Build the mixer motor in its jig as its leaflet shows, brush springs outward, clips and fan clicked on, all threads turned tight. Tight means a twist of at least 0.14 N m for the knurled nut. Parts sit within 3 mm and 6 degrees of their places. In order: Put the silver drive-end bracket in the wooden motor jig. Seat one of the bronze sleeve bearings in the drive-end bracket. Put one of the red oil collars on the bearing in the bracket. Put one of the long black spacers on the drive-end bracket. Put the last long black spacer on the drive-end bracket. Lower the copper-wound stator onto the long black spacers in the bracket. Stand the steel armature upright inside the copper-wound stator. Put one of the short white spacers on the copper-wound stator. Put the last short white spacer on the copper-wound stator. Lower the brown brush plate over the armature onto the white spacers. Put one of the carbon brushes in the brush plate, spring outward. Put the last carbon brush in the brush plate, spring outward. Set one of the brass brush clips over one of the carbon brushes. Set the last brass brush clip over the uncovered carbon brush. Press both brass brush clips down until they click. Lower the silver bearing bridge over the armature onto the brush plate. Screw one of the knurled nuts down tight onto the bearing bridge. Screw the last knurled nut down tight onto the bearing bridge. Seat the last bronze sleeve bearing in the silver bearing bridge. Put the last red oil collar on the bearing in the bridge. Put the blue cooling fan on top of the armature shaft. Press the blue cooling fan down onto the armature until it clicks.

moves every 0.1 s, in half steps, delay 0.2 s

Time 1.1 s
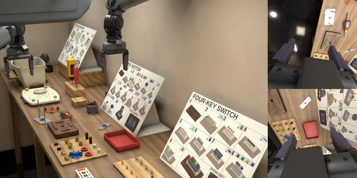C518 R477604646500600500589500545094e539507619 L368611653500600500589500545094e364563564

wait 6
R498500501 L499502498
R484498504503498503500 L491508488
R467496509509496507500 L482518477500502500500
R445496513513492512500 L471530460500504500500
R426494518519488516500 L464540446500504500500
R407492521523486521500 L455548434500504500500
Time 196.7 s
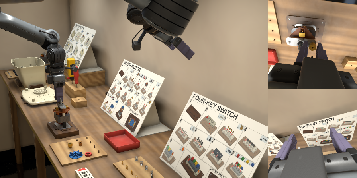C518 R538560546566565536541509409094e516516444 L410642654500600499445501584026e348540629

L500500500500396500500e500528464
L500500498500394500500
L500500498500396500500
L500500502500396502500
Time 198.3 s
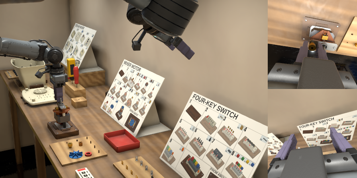C518 R538560546567565536541509409094e516516444 L410642655500600500569500427026e360562589

L500500500500396500500
L502498500500396500500
L500498500502398502500
L500500500502398502500
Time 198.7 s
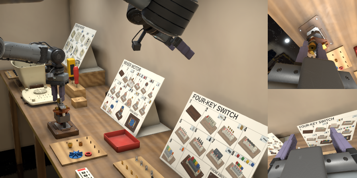C518 R538560546567565536541509409094e516516444 L410642654500600500600500499026e366563581

L500500500500396500500
L500500502500396500500
L500500500502398500500
L500500500502398502500
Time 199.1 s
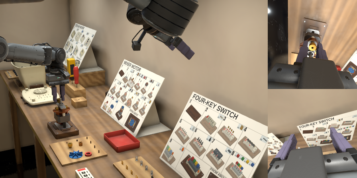C518 R538560546567565536541509409094e516516444 L410642654500600499570501571026e371563577

L502500500500400502474
L502500502500410500500
L500500498500426500500e516498499
L498500500500458502500
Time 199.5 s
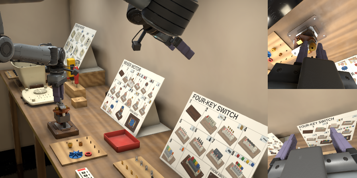C518 R538560546567565536541509409094e516516444 L410642655500600499510501599026e377563576

L498500500
hold
hold
hold
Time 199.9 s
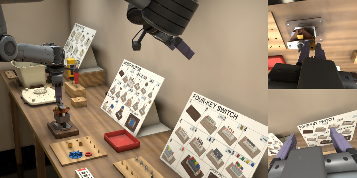C518 R538560546566565536541509409094e516516444 L410642654499600499483501599019e377563576

hold
L498500500500532500500
L498500500500566500500
L498500500500588500500
L498500500500602500500
